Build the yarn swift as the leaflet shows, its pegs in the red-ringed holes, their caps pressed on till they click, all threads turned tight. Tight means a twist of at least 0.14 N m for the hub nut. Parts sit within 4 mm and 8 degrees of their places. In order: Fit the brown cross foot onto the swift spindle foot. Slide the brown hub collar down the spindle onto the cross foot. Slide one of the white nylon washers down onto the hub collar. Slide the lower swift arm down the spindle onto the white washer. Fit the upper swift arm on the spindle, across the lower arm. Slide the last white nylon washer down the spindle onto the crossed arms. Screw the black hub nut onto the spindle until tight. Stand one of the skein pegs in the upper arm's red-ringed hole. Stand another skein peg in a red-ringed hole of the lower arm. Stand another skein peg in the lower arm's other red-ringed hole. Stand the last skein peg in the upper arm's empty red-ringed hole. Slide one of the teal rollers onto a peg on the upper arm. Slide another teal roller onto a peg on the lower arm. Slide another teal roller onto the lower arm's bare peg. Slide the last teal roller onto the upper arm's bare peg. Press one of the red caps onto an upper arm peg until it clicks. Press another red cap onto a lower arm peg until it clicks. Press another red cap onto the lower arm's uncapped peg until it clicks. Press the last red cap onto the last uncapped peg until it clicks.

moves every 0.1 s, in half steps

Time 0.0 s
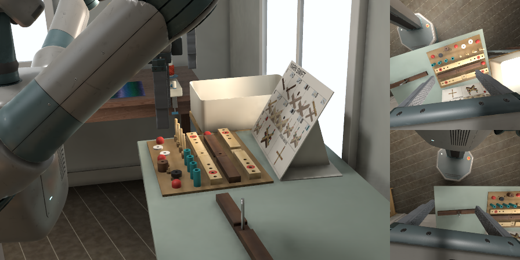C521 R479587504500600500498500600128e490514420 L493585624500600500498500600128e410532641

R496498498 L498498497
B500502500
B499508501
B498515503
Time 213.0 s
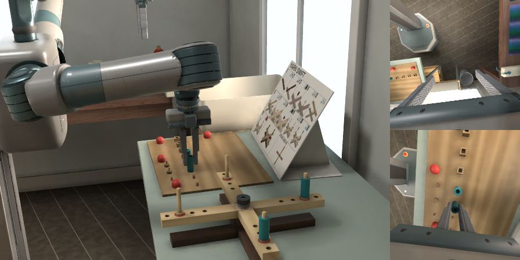C521 R489661608500600500598500519021e497565528 L444585755500600500482500598128e359532758

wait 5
R498498497
hold
hold
R498478497
R500456496
R501426490e487452485
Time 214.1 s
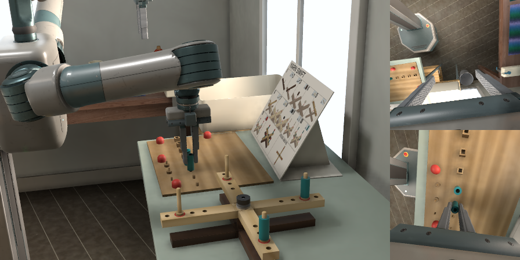C521 R489659608500600500598500519021e496564528 L444585755500600500482500598128e359532758

R505406481e481440472
R517396458
R528396437
R538408413
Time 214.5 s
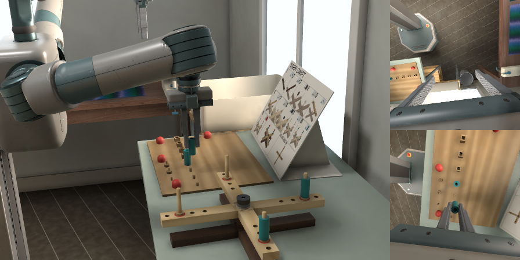C521 R491645604500600500598500519021e492555520 L444585755500600500482500598128e359532758

R545420402
R548428396e455478402
R551432392
R550432390
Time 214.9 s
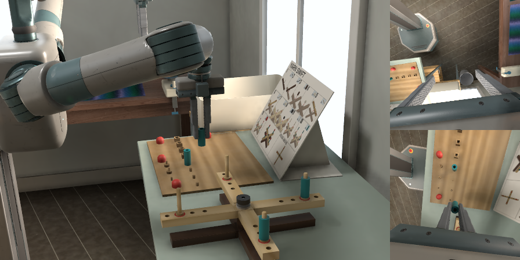C521 R499630587500600500598500519021e485551504 L444585755500600500482500598128e359532758

R550432390
R550432390
R551432392e453492430
R547438397e456492440
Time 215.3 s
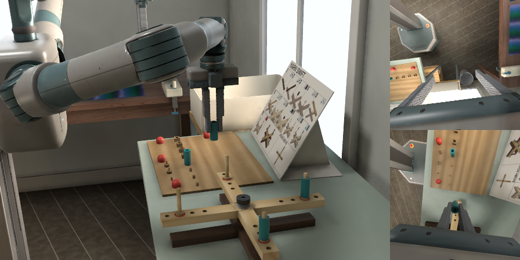C521 R508620570500600500598500519021e477550490 L444585755500600500482500598128e359532758

R543446406
R531476429
R520504454
R509516476
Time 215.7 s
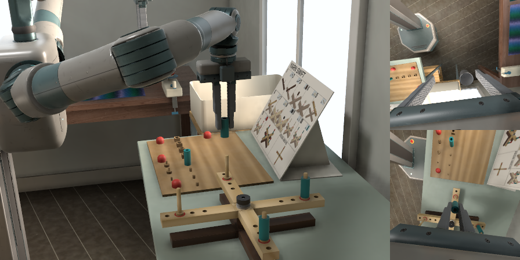C521 R514614557500600500598500519021e472550483 L444585755500600500482500598128e359532758

hold
hold
hold
hold
